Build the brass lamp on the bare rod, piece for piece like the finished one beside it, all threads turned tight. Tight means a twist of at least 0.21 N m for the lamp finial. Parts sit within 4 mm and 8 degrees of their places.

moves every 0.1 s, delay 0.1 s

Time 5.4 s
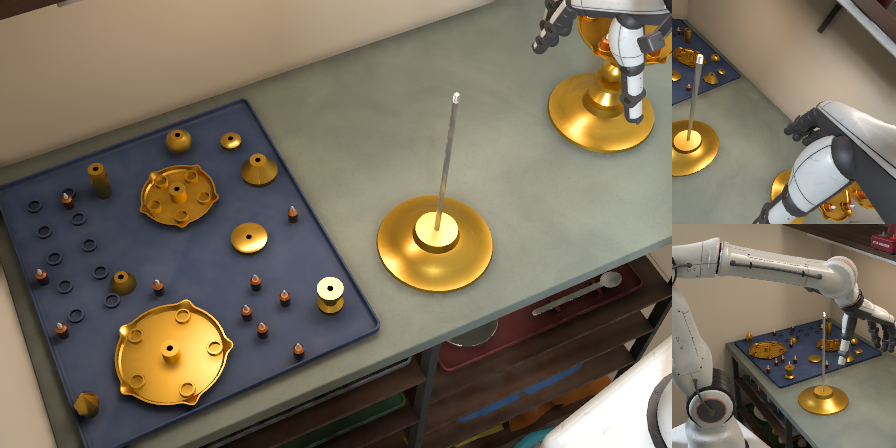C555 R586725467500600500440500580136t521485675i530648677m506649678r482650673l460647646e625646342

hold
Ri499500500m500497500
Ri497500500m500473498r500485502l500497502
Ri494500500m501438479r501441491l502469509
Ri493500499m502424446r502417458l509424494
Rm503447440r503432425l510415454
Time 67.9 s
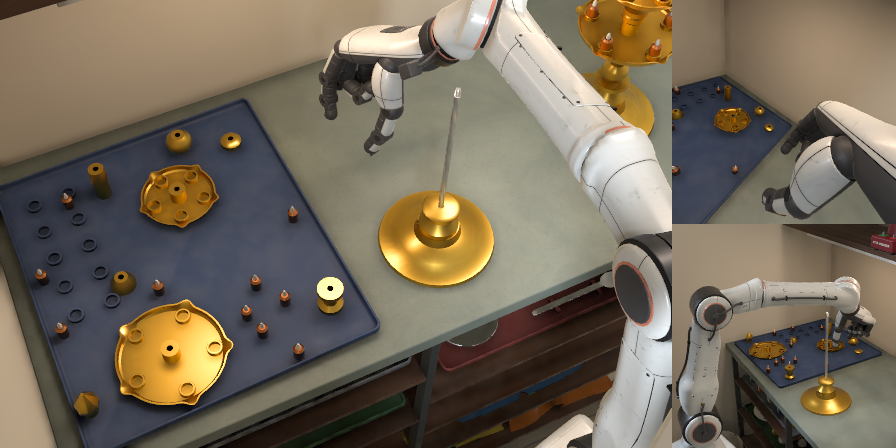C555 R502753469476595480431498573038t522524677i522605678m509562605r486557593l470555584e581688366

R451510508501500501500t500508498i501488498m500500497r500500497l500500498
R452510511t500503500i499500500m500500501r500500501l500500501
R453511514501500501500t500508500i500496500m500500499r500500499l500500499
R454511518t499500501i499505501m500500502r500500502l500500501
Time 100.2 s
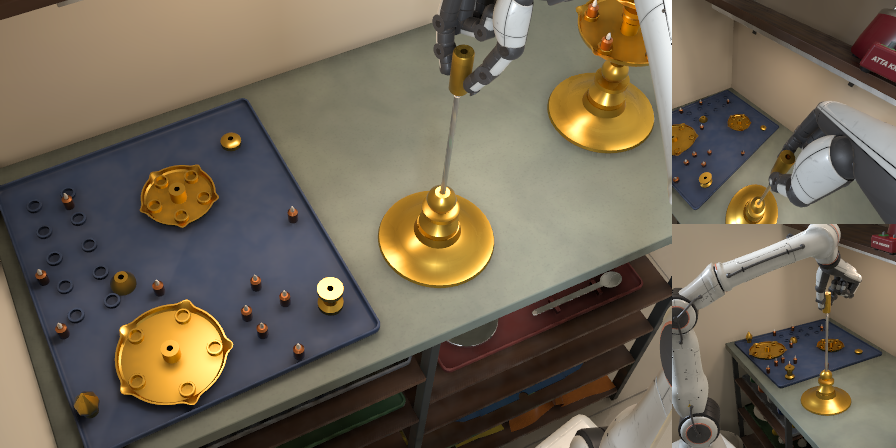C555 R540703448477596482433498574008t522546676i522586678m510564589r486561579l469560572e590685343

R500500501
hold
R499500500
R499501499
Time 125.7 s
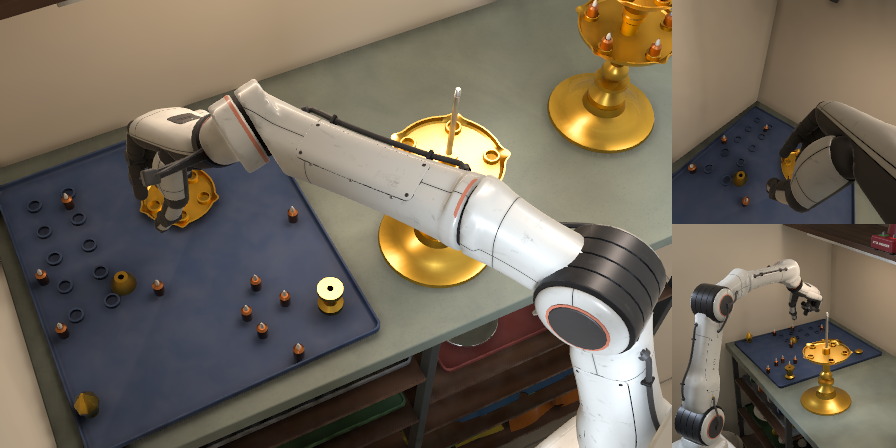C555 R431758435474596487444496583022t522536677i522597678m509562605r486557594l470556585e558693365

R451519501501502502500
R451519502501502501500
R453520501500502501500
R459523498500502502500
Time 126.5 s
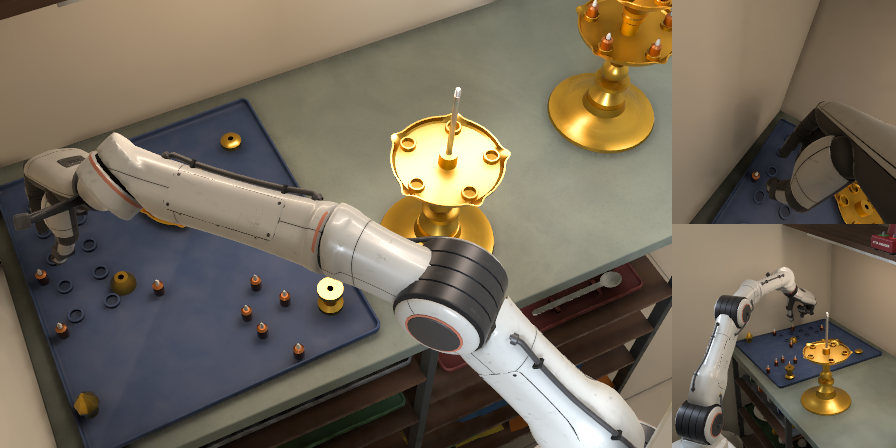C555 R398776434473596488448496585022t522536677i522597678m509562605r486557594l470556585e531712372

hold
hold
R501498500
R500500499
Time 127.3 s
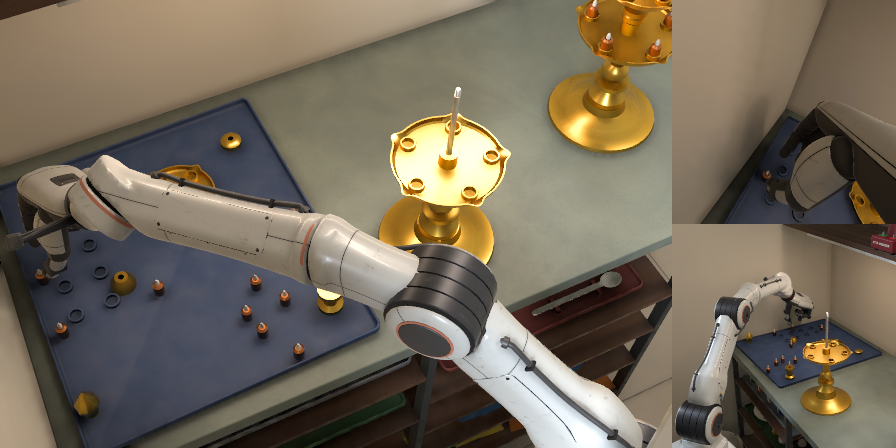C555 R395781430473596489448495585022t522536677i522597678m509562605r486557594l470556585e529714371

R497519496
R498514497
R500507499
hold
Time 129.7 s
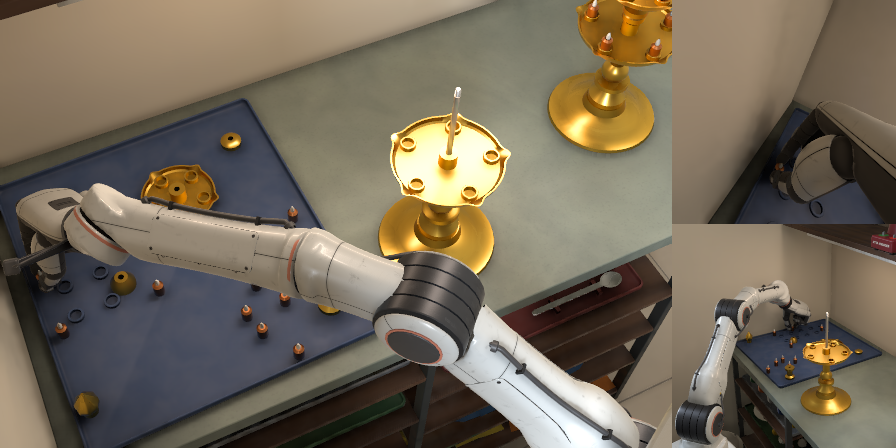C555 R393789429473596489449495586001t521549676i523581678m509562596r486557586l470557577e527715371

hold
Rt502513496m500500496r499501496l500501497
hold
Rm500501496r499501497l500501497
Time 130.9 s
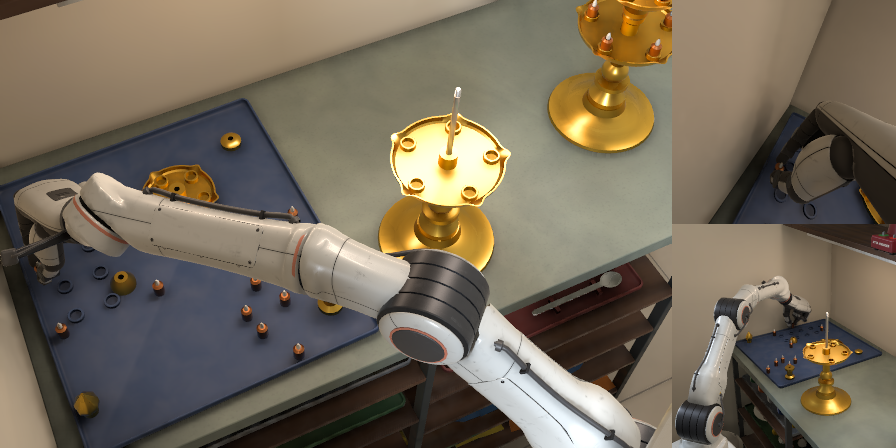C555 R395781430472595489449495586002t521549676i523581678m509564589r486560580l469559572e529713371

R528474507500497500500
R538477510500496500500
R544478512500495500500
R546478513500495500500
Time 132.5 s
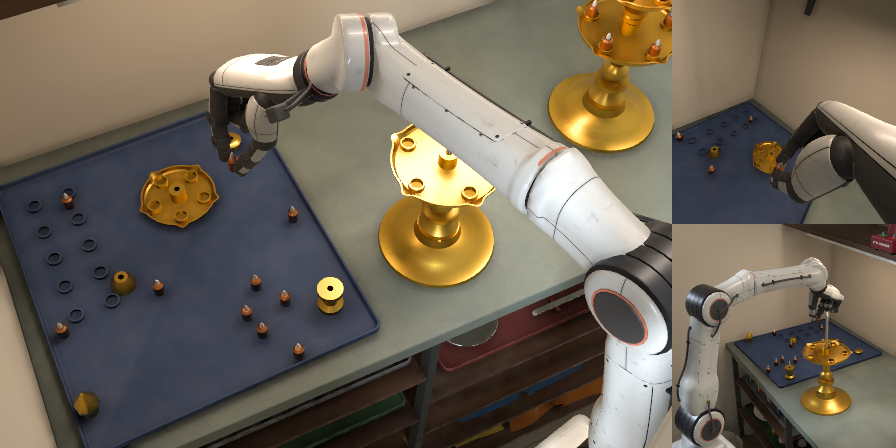C555 R472744450475595483427493568002t521549676i523581678m509564589r486560580l469559572e579687360

R549486513499495499500
R551487514499495498500
R552488514499495498500
R551489514500495499500
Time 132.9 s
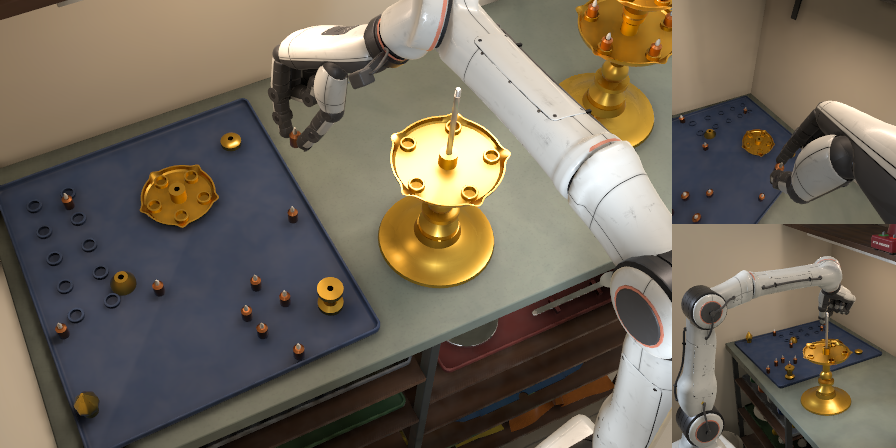C555 R494738456477595481422494563002t521549676i523581678m509564589r486560580l469559572e583686359

R551490514500494499500
R551490514499494499500
R551491515499495499500
R551491514499495498500
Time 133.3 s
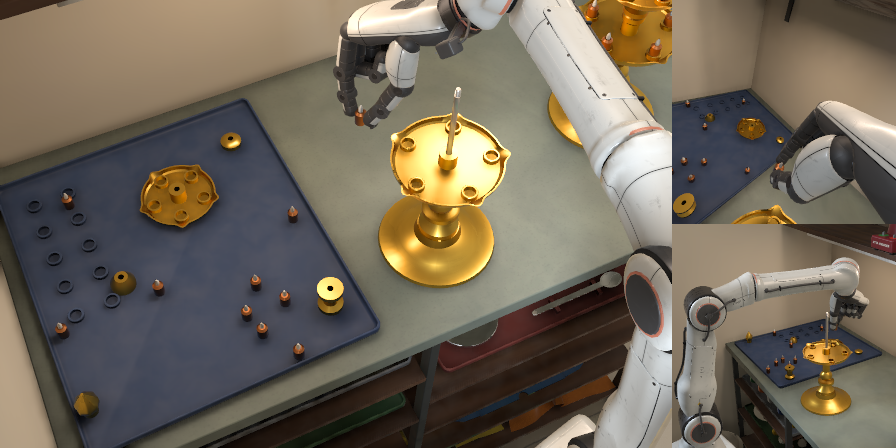C555 R516734462478595480418493557002t521549676i523581678m509564589r486560580l469559572e586686361

R551491514499494498500t503512497r499502499
R551491514499494499500
R544493512499495499500
R537496509499496499500
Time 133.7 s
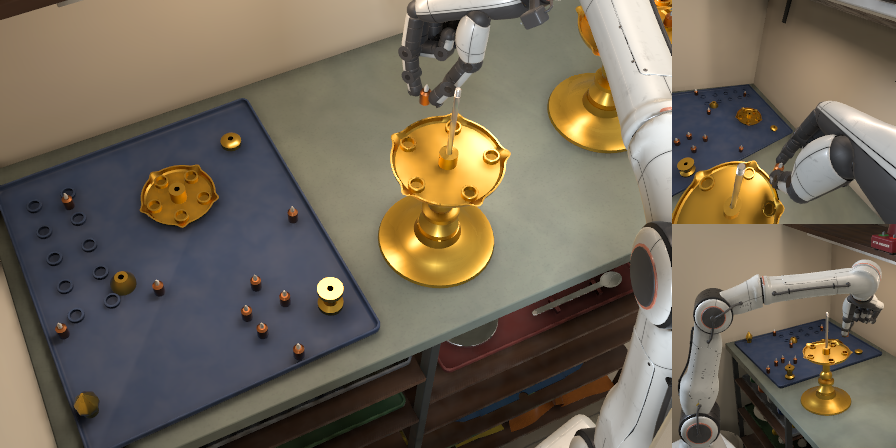C555 R537730468480596478414493550002t522549677i523581678m509564589r485561579l469560572e588688367

R526503505
R518510501
R508516498499499498500
R501518496
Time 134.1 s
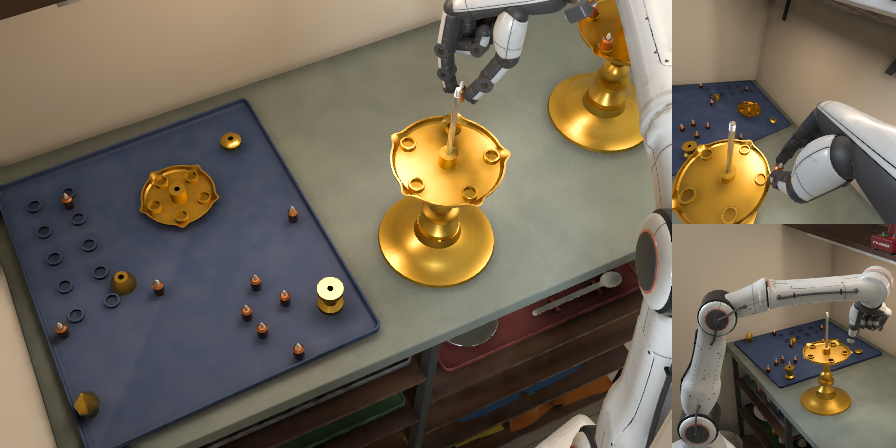C555 R545735468481596477412495548002t522549677i523581678m509564589r485561579l469560572e589688369

R499511496
hold
R501499499500500500500
hold
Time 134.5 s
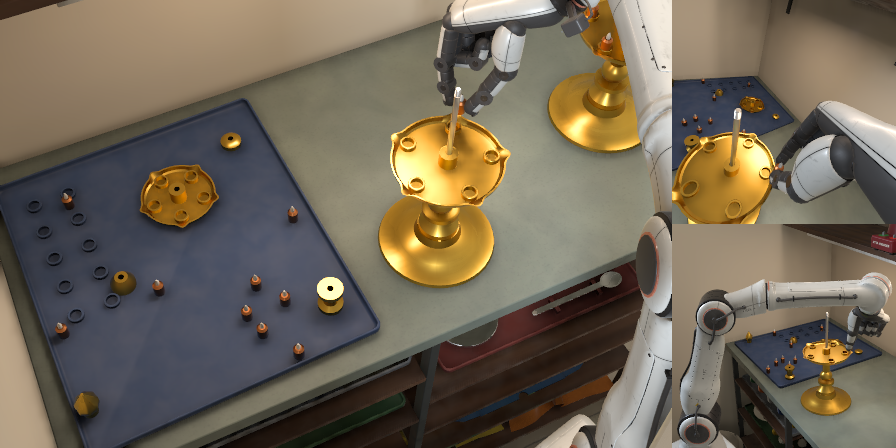C555 R545737468482596477412495548002t522549677i523581678m509564589r485561579l469560572e589688368

hold
hold
R499500499
hold
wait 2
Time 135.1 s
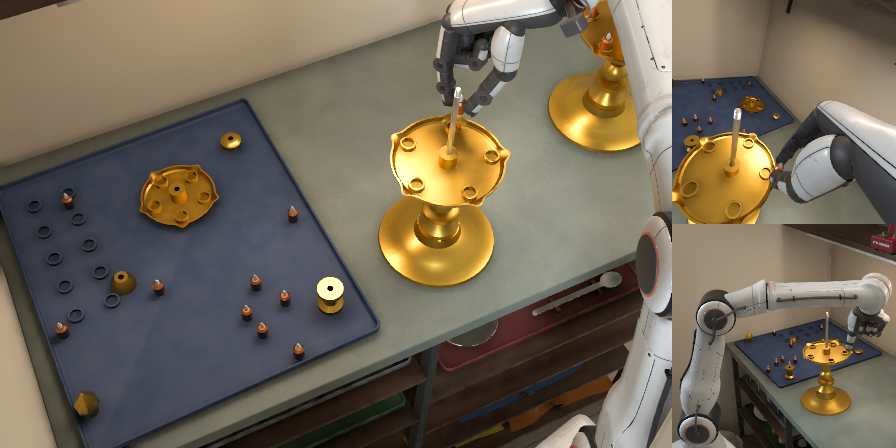C555 R545737468482596477412495548002t522549677i523581678m509564589r485561579l469560572e589688368

R498501493
R496503488
R496504489
R498504493
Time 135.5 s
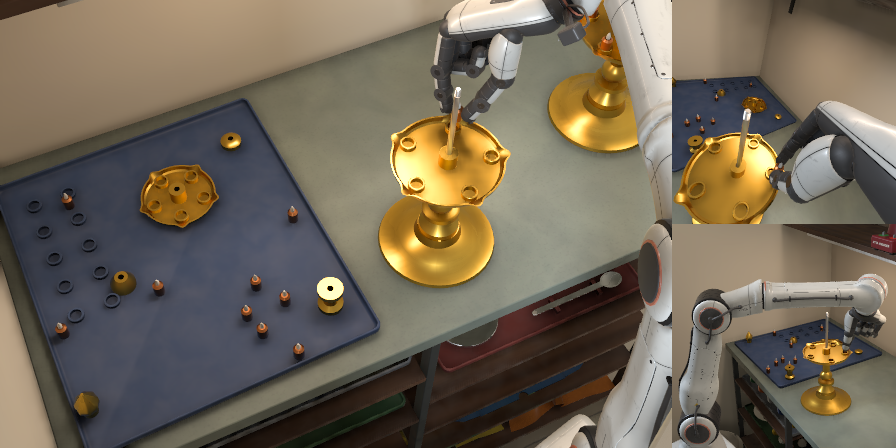C555 R544739464482596477412495548002t522549677i523581678m509564589r485561579l469560572e589687364

R499503496
R500502498
R501501500
R501500501
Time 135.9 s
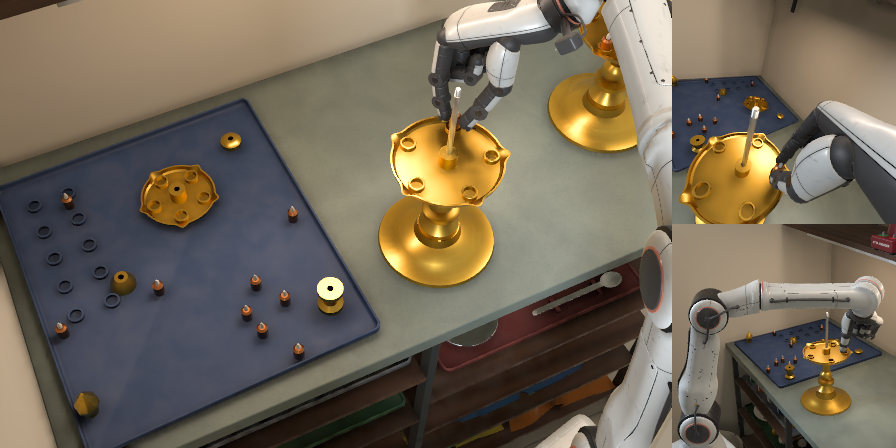C555 R544740464482596477412495548002t522549677i523581678m509564589r485561579l469560572e589687363

R500500501
R499500500
R499500499
R499500498
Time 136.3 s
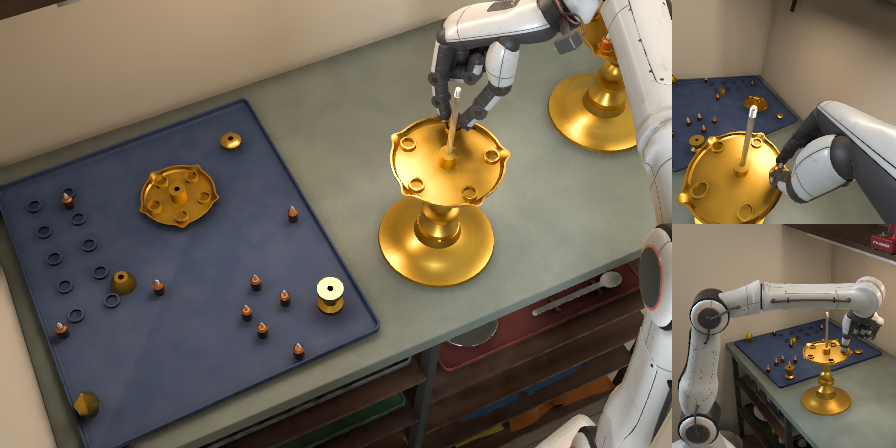C555 R543740464482596477412495548002t522549677i523581678m509564589r485561579l469560572e589687364

R500499497
hold
R502500499
R502501500
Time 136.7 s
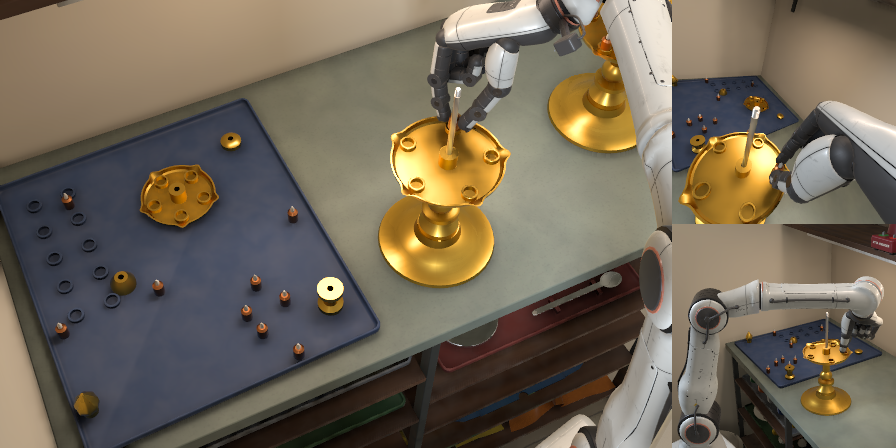C555 R543740463482596477412495548002t522549677i523581678m509564589r485561579l469560572e589687363

R502500501
R501500501
R499500501
R498500500
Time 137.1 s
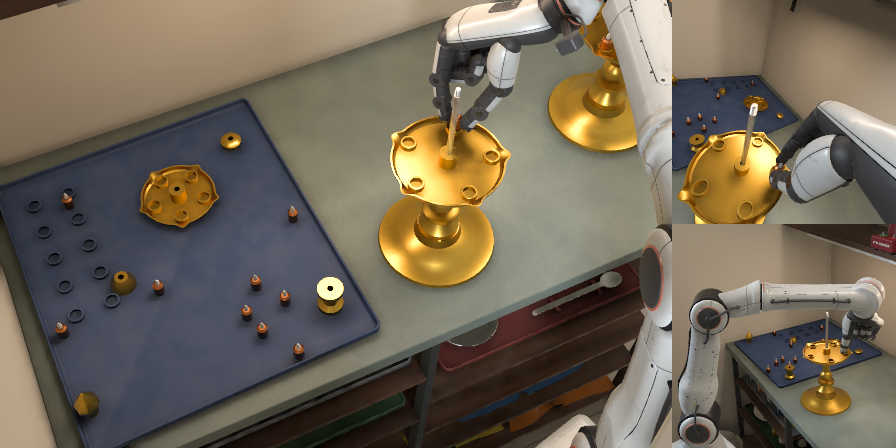C555 R543741464482596477412495548002t522549677i523581678m509564589r485561579l469560572e589687364

R498500499
R499500498t501513496
R500500497
R501500497
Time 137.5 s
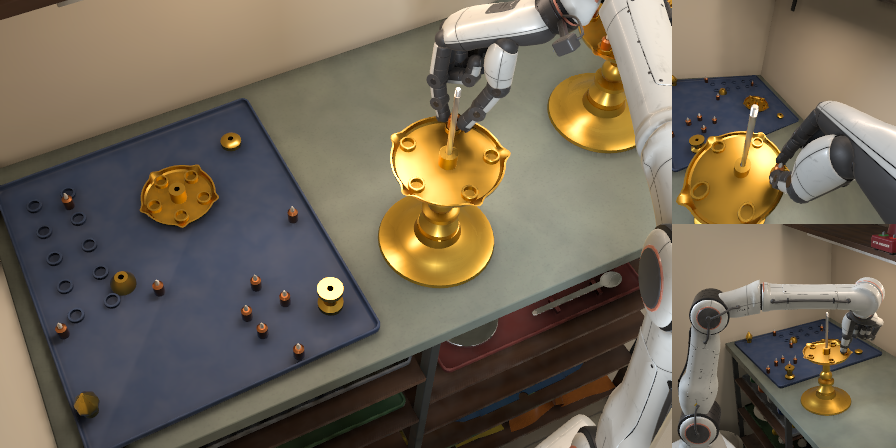C555 R543741463482596477412495548002t521549676i523581678m509564589r485561579l469560572e589687363

R502500499
R501501500
R501501500
hold
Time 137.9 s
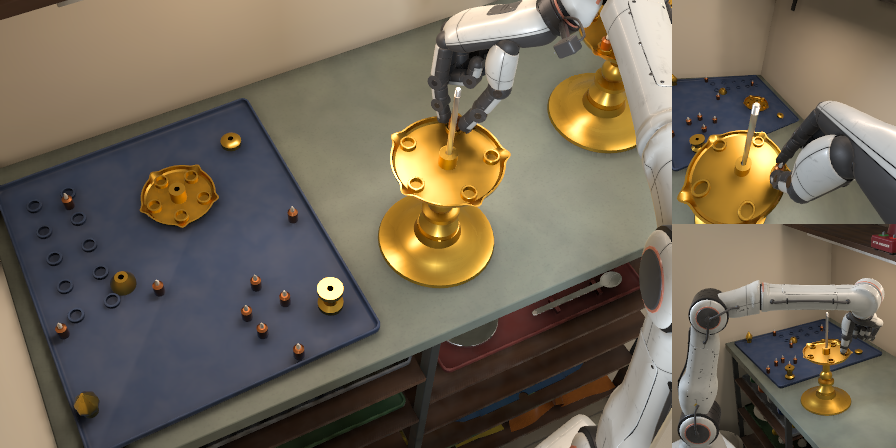C555 R543741463482596477412495548002t521549676i523581678m509564589r485561579l469560572e589687363

hold
R500499500
hold
R500500499
R500501499t502510497i502490497
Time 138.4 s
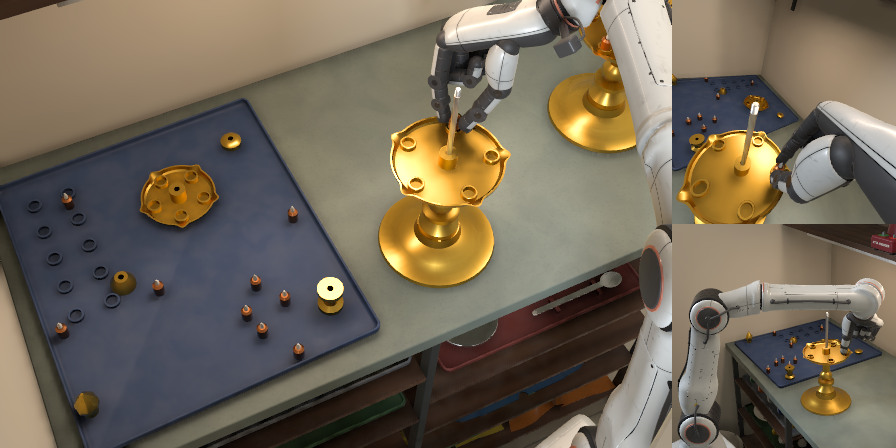C555 R543742463482596477412495548002t521549676i523581678m509564589r485561579l469560572e589687364

Rt501503499i501497499
Rt500499500i500501500
Rt500499500
Rt500498500i499502500
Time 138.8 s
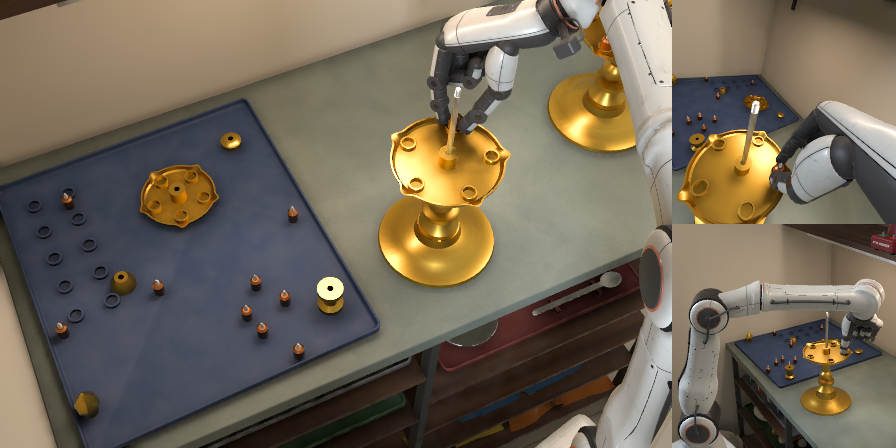C555 R543742464482596477412495548004t521547677i523582679m509564589r485561579l469560572e589687364

Rt500498500i499502500
Rt500497500i499504500
Rt500498500i499504500m500500503r500499502l500499502
Rt500501500m500497506r500498506l501497504
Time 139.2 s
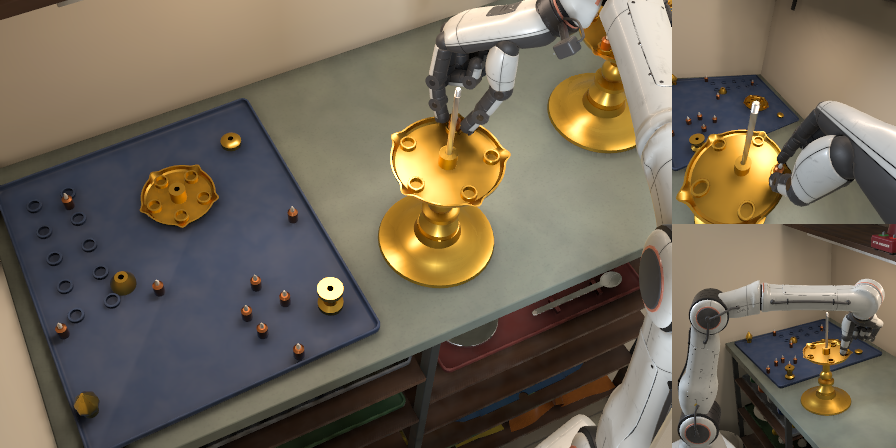C555 R543742464482596477412495548009t521544677i522586679m510564590r485561580l469559573e589687364

Rt500501500m499498510r501495507l501497508
R500498499t500499500i500502500m499499505r500498508l501499505
R500488499t500493500i500507499m500500503l501500503
R499478499t500491500i499509499m500500503r500501505l501500502
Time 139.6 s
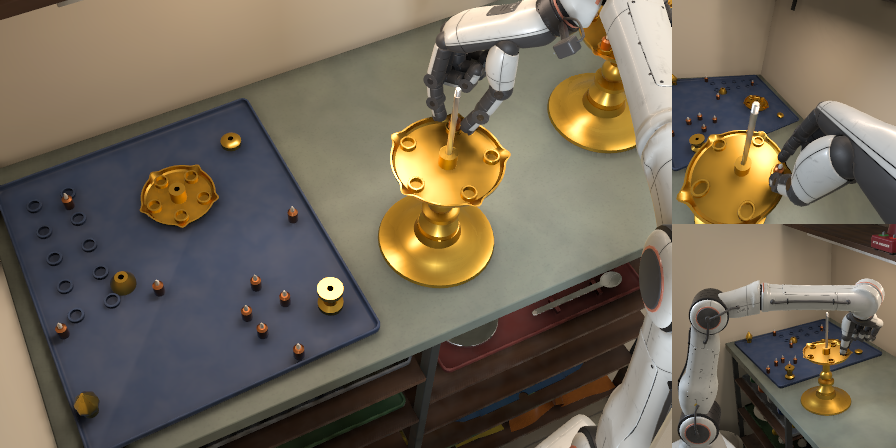C555 R543740464482596477412495548011t521543677i522589678m509561598r486557589l469557580e589687364

R495472497i499507500m500500503r500500503l500500502
R488472495500498500500m500500503r500500503l500500502
R479479491501494500500m500500503r500500502l500500502
R469487487502491500500m500500503
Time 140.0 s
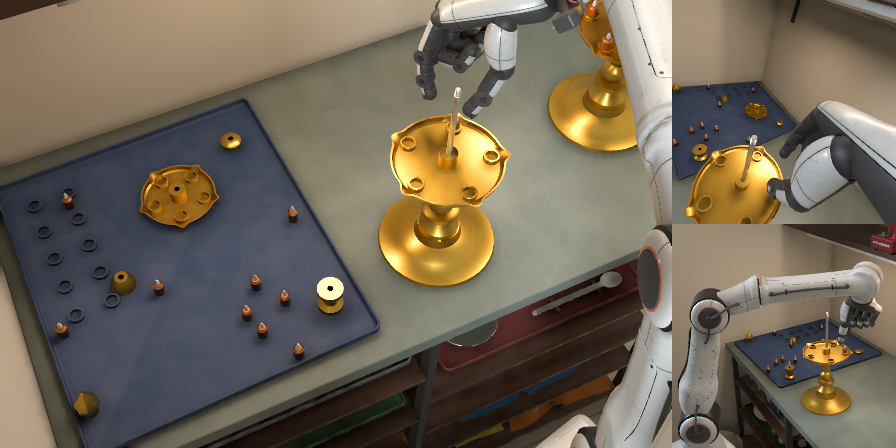C555 R538729461483596477411495544021t521536677i521597678m509561602r486558593l469556583e588687364

R460493482503488500500m500501503l501499502
R454498479504486501500
R452503476504485501500
R453507473504485501500m499500501
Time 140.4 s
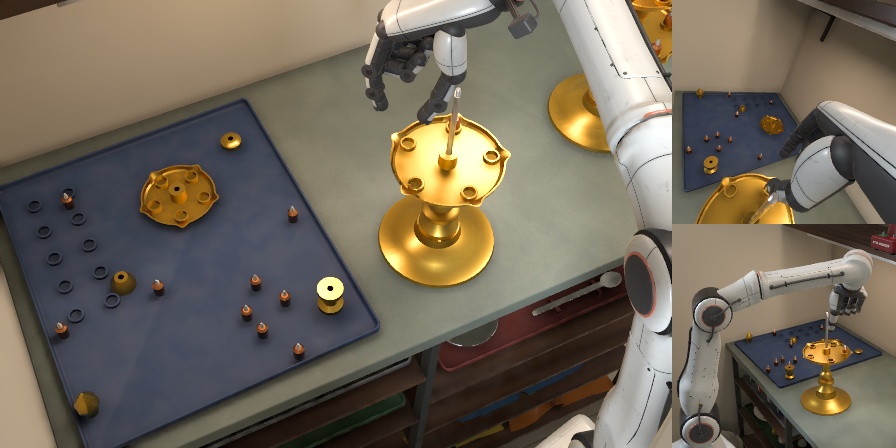C555 R519728453488597479403493525022t521536677i521597678m509562605r486558593l470555584e585687364

R457512469504485501500
R462517467504485501500
R467522465504485501500
R472527464504485501500
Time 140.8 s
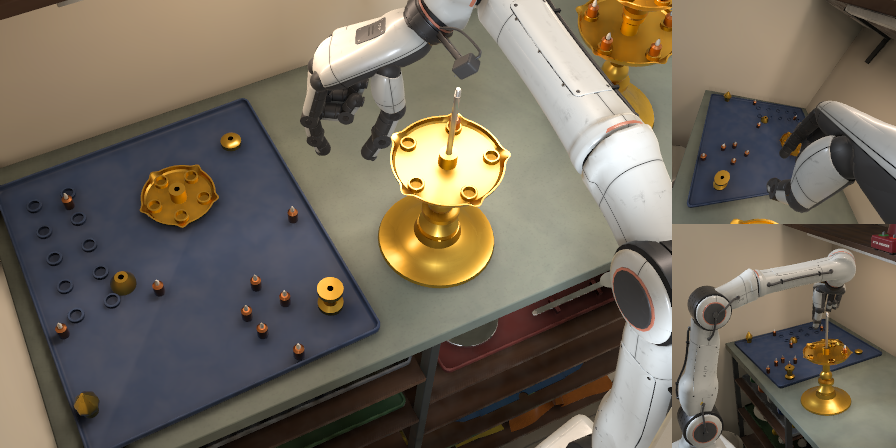C555 R502736439493598483400493501021t521536677i521597678m509561605r486558593l470555584e582687361

R477531463503485501500
R481533463503486502500
R483535462504485502500
R486535463504485501500
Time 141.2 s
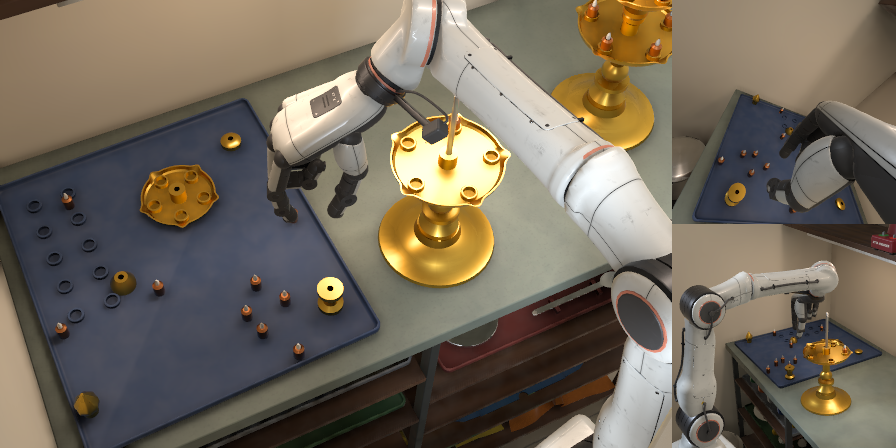C555 R492750423496599488403493478021t521536677i521597678m509561605r486558593l470555584e583686357

R486536463503485500500i501500500
R487536464503486500500
R491537468502489501500
R495537473502491501500
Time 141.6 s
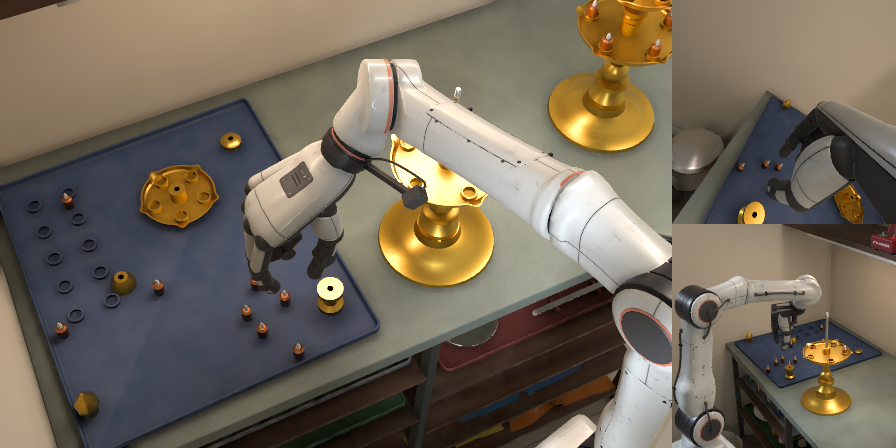C555 R486769406498600493410495456022t521536677i523597678m509562605r486558593l470555584e582686355

R500532481501495501500i499500500
R503523489
R503511496
hold
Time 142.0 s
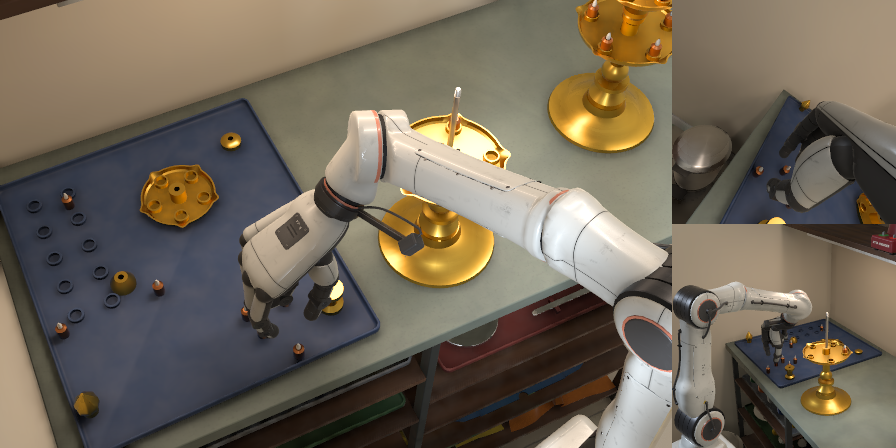C555 R486777402498600493412495454022t521536677i522597678m509562605r486558593l470555584e582686354

hold
hold
R501500500
hold
hold
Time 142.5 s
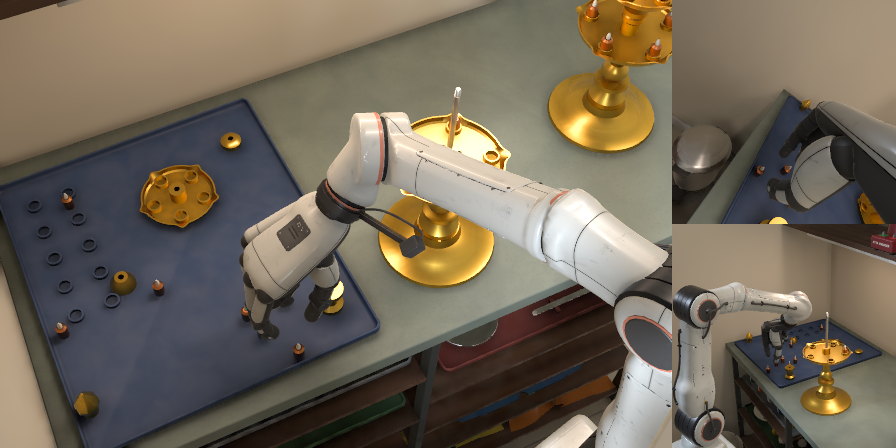C555 R487777402498600493411495454022t521536677i522597678m509562605r486558593l470555584e582686354

R501500501
hold
hold
hold
R504504493
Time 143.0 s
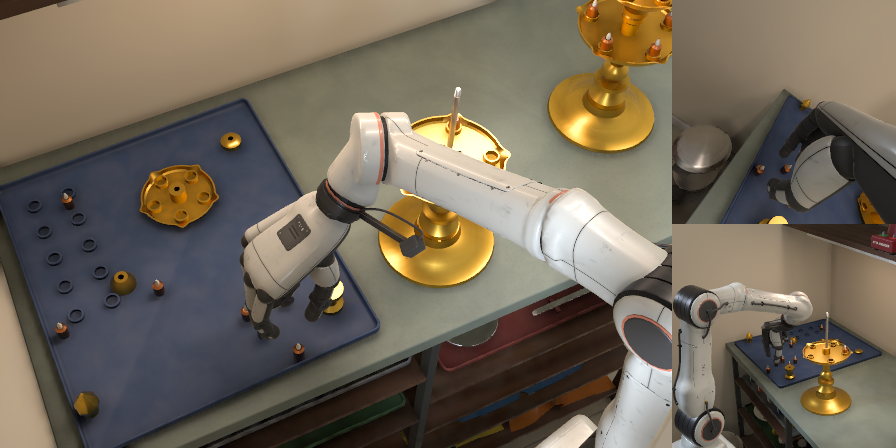C555 R487777403498600493411495454022t521536677i522597678m509562605r486558593l470555584e582686354

R506510488
R505515489
R503519493
R502520497
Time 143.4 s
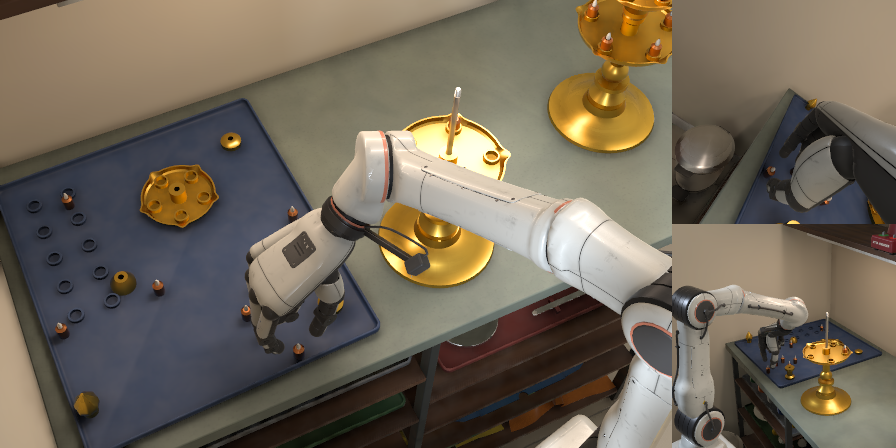C555 R488784398498600493411495454022t521536677i522597678m509562605r486558593l470555584e583686353

R501516499
R501509500
hold
hold
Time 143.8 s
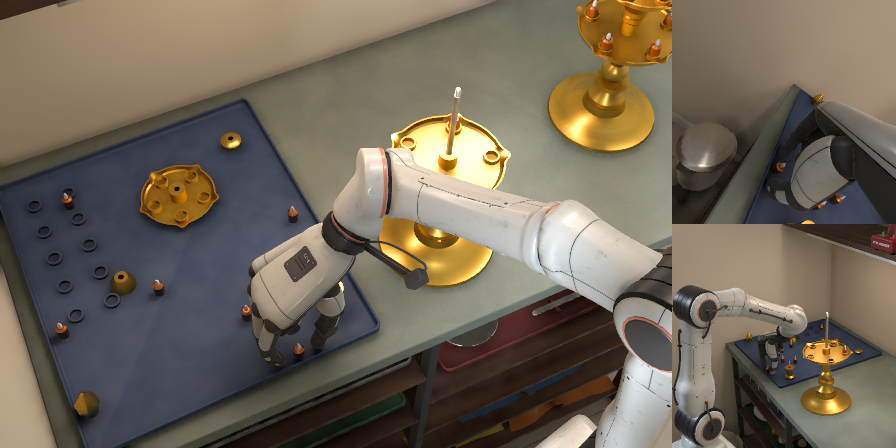C555 R488789398498600493411495454022t521536677i522597678m509562605r486558593l470555584e582686354

Rt500503500i500496500
Rt500505500i500494500
Rt500505500i500494500
Rt500504500i500493500
Rt500504500i501493500
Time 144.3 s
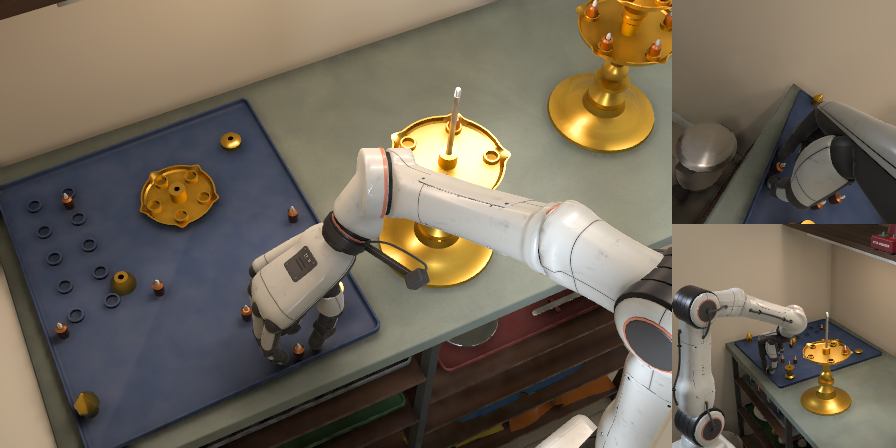C555 R488789398498600493411495454014t521541677i522591679m509561605r486558593l470555584e582686354

Rt500504500i501493499
Rt500504500i501493500
Rt500504500i500494500
Rt500504500i500495500
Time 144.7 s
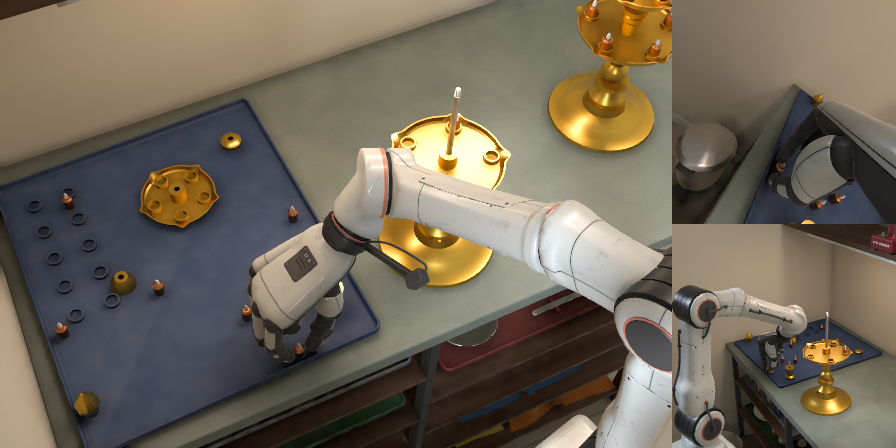C555 R488789398498600493411495454005t521546677i523583679m508562605r486558593l470555584e582686354

Rt500501500i500498499
Rt500505499i500494498m500500499r500500499l500500499
Rt500509497i501490496m501500496r500500496l501501496
Rt501513496i502487496m501500495
